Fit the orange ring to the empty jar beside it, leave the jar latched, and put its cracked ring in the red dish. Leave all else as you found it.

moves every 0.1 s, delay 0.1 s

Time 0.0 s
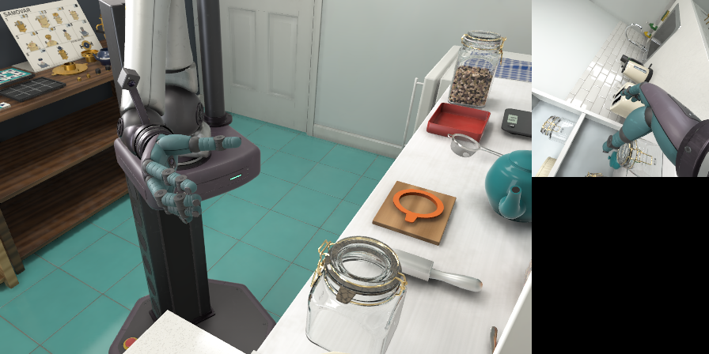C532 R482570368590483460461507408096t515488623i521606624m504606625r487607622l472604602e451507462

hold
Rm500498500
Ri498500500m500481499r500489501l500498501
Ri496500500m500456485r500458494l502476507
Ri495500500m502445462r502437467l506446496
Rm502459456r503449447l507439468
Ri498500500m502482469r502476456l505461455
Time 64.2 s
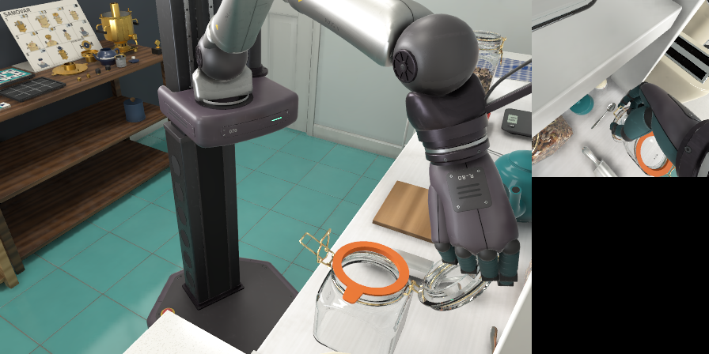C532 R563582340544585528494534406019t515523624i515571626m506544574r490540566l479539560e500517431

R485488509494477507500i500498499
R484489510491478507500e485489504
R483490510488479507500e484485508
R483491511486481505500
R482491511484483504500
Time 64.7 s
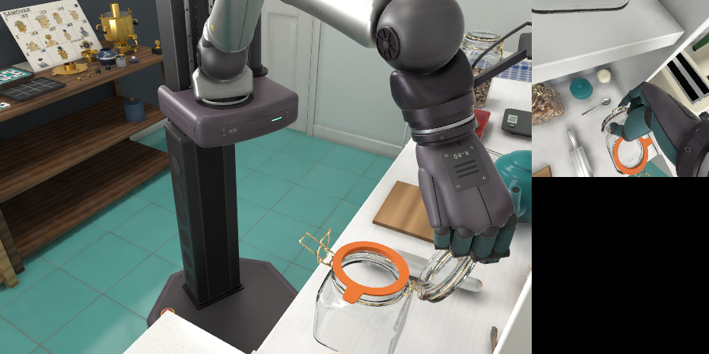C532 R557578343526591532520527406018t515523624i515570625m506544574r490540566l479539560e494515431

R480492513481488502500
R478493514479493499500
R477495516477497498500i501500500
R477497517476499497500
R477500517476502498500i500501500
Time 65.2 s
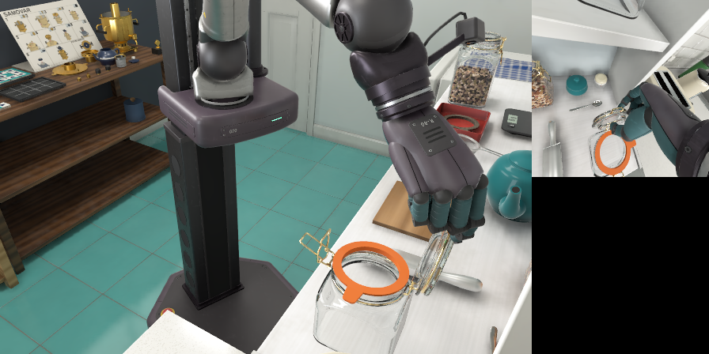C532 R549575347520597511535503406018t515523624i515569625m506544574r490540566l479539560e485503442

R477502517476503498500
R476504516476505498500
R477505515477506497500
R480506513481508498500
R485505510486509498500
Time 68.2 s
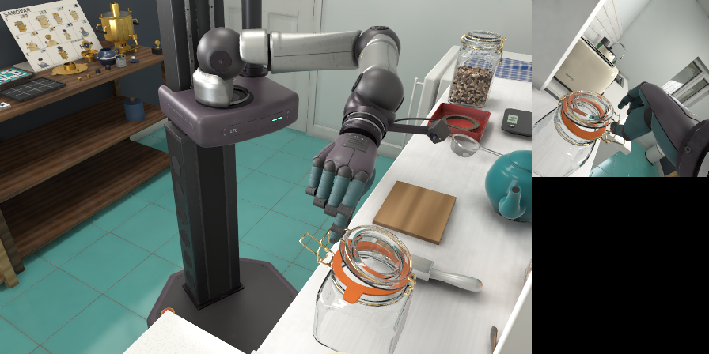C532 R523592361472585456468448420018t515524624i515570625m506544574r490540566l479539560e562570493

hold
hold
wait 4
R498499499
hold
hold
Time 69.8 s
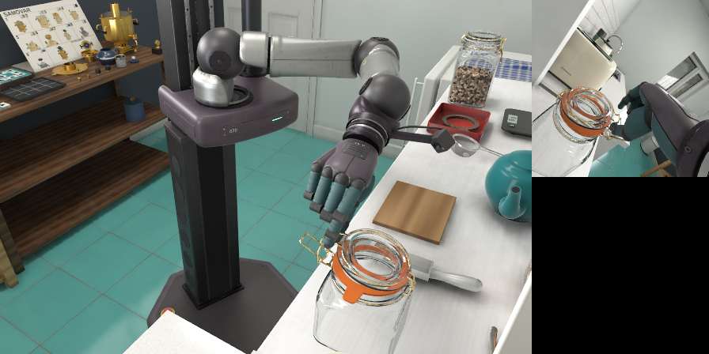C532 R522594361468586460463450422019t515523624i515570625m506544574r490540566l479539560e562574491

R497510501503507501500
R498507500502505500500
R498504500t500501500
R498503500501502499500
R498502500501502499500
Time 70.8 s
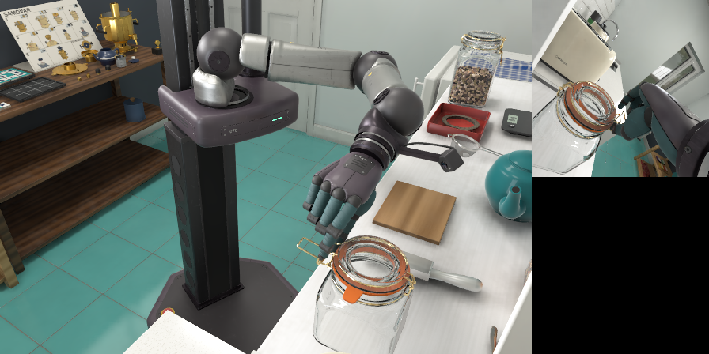C532 R521599362464587467455453424018t515524625i515570625m506544574r490540566l479539560e562581488

R499503501
R499502502t501499500
R500501503
R500500504t501498500
R501498504500499500500
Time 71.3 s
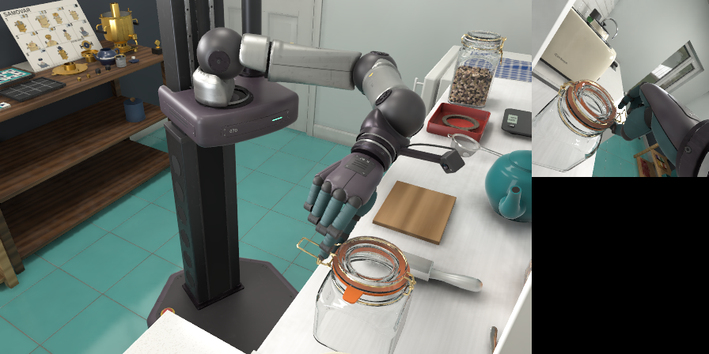C532 R522600362464587468454453425018t515524624i515570625m506544574r490540566l479539560e562581488

R501495504t500499500
R502492504
R503490505
R505485506
R507479508
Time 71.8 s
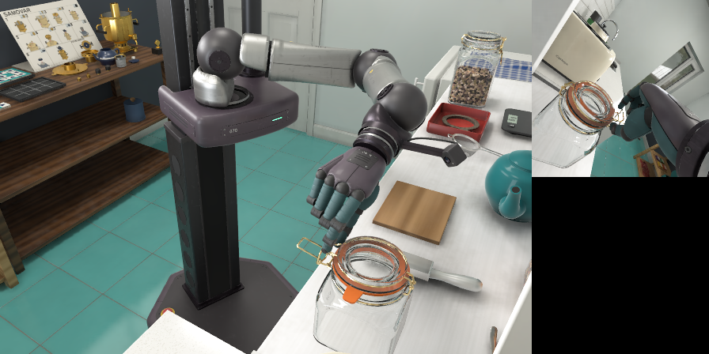C532 R523598364464587467454453424019t516523624i515570625m506544574r490540566l479539560e562580490

R508475509
R508475510e501491508
R506480508e500495505
hold
R501494502
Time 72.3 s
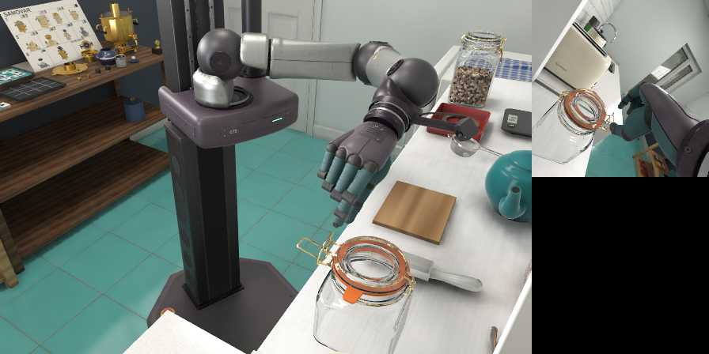C532 R527589367464587467454453424019t516523624i515570625m506544574r490540566l479539560e562577492

hold
hold
hold
R495499500501499496500t500505500i500497500
R492499500502498492500
R486498500504497486500i500497500
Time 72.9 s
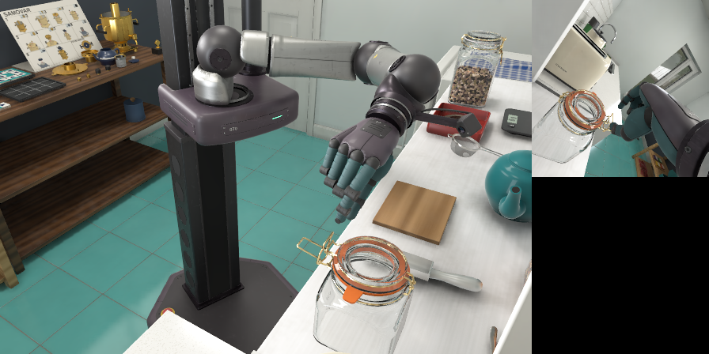C532 R527588367465588468454453424018t516524624i515570625m506544574r490540566l479539560e562576493

R482498500506496481500t500504500i500497500
R479499499507496477500t500504500i500497500
R479499499507496476500t499504500i500497500e489432486
R478499499507496476500t499504500i500497500e484431483
R478499499507495476500t499504500i500497500e478431480
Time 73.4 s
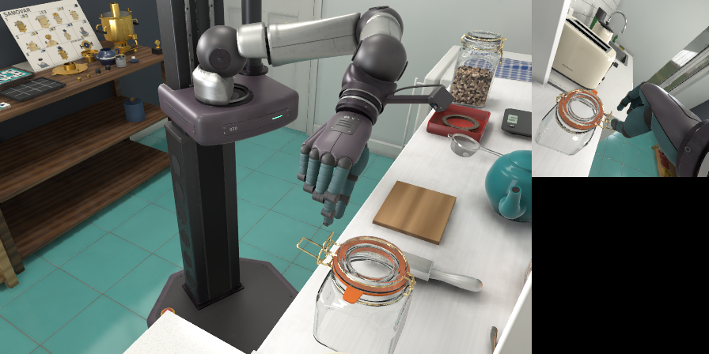C532 R522589367489596473449472419009t516531624i515565625m506544574r490540566l479539560e561555490

R479499499507495475500t500504500i500496500e472431476
R480501499507495476500t500504500i500496500
R485505499503497479500t500503500i500496500
R493510498500498483500i500496500
R499514498497499486500t500501500i500496500
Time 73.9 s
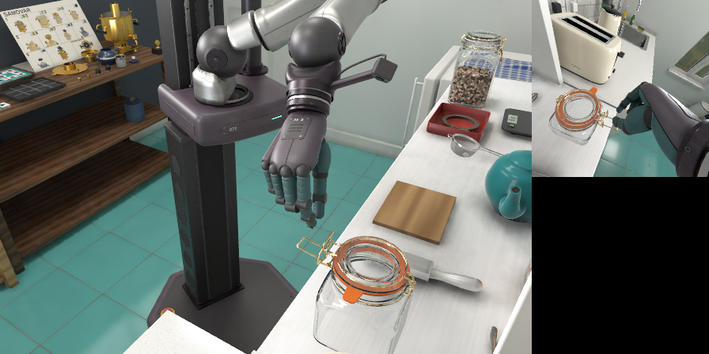C532 R515589367523596482449496414000t515537624i516560625m506544574r490540566l479539560e550529482

R502516498496499489500t501506498i501495498r500500499l500500499
R498520500495500491500t500501500i500498500r500501500
R494523503495500491500t501506498i501495498r500500499e494494490
R490526506494500489500t501510497i502490497m500500497r500500497l501500498e497499486
R488527506492500487500t500498501i500502501m500500501r500500501l501500500
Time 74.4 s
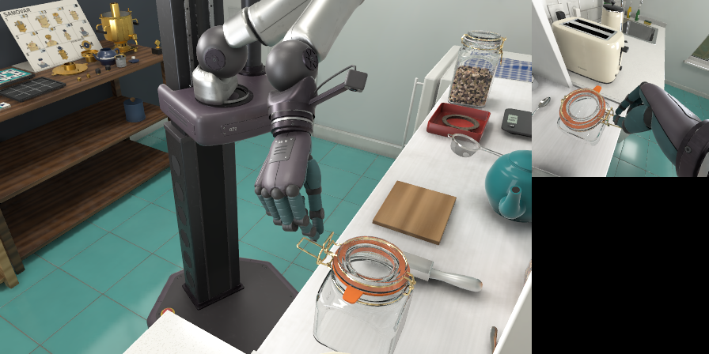C532 R516596366538590478450500414000t515540624i516555625m506544574r490540566l478539559e545522478

R490527505491500485500t499500500i499500500m500499500r500501500
R491526503491501485500t499496501i499502501m500500502r500500502
R495524501492501486500l500500501
R497521500492500488500
R500518499494500490500i500501500
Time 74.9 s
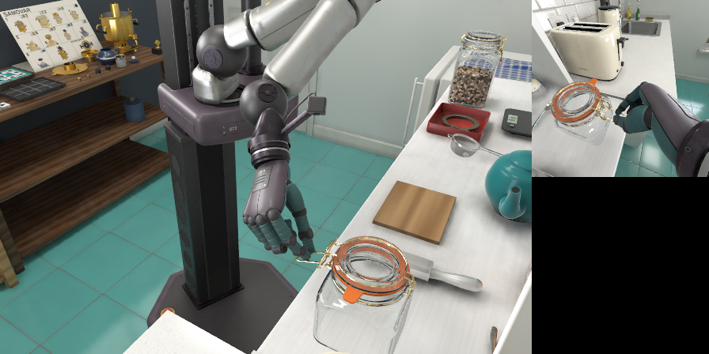C532 R514607368554578469449500414000t515539624i516555625m506544574r490540566l479539559e547529470

R502517499495500492500
R504517497496500493500t499497501i499504501
R506517497497500495500t499496501i499506502
R507516497498500496500
R508515497t498495501i498509503
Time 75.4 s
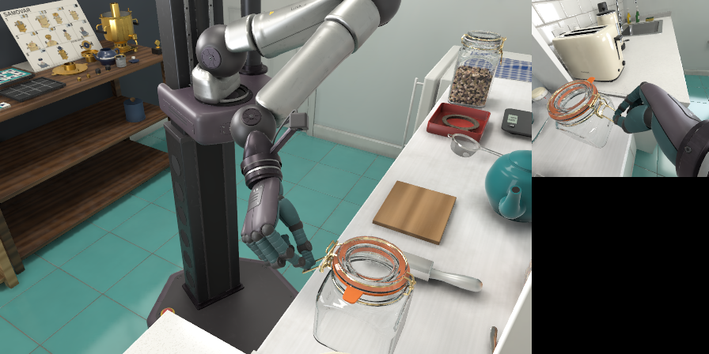C532 R514612367562569462449499414000t516540624i517550623m506544574r490540566l479539560e550538465

R506511497t498494501i498510503
Rt500499500i500501500
Rt500502500i500497500
Ri500496499
hold
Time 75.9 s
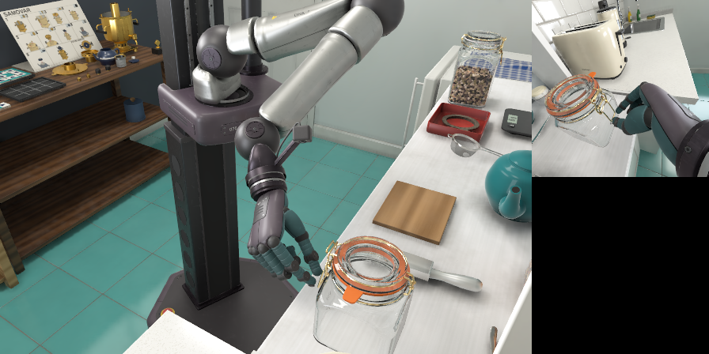C532 R516616366563567462449500414000t515536625i516558626m506544574r490540566l479539560e551542464

Ri500499499
R496498502t500489500i499511500
R492497504t500477500i499523500
R485494508501500502500i499522500
R477489512503499504500
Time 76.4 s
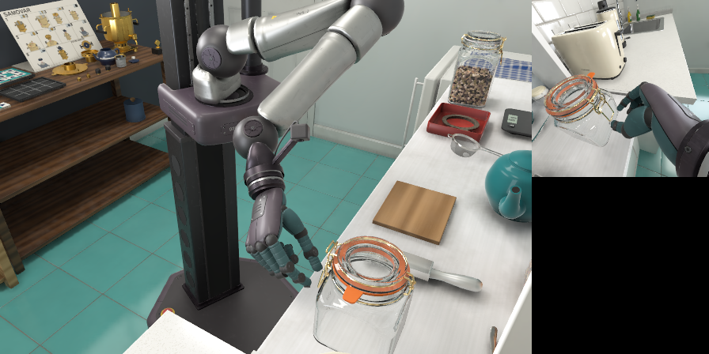C532 R515615367563568462449500414019t515523625i515571626m506544574r490540566l479539560e551541464

R473479515504499507500
R471468516506500509500
R473460516507500512500
R474455515508500513500
R476457513507500513500
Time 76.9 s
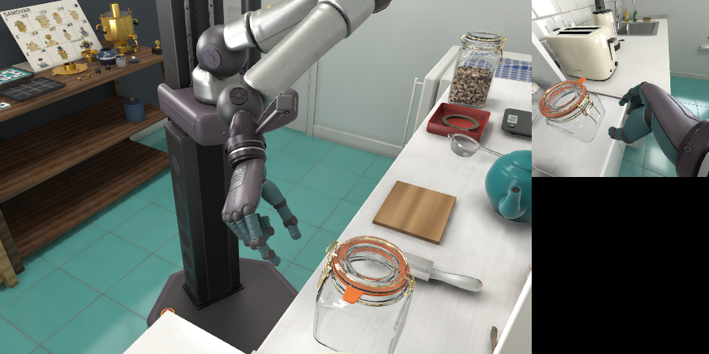C532 R505605373555577467449500414032t515515625i515579625m506544574r490540566l479539560e547531466

R479463511506500511500e485469524
R484474508504500508500
hold
R495493502
hold
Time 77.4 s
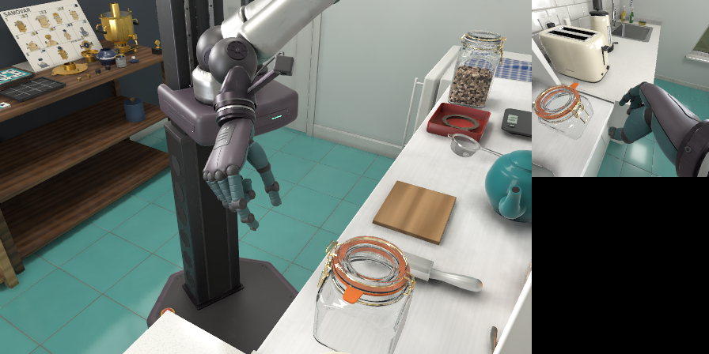C532 R498594377545585473449500414032t515514625i515579625m506544574r490540566l479539560e542519475

hold
hold
hold
hold
hold
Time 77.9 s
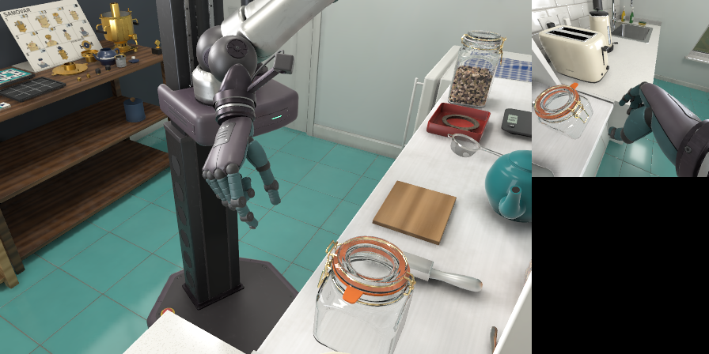C532 R498594377545585473449500414032t515514625i515579625m506544574r490540566l479539560e542518476

hold
hold
hold
hold
hold
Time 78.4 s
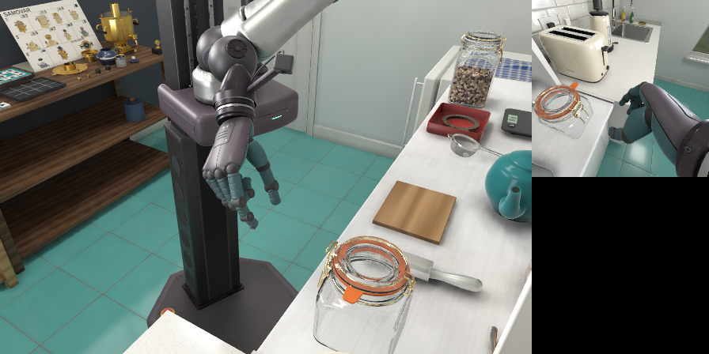C532 R498594377545585473449500414032t515514625i515579625m506544574r490540566l479539560e542518475

done
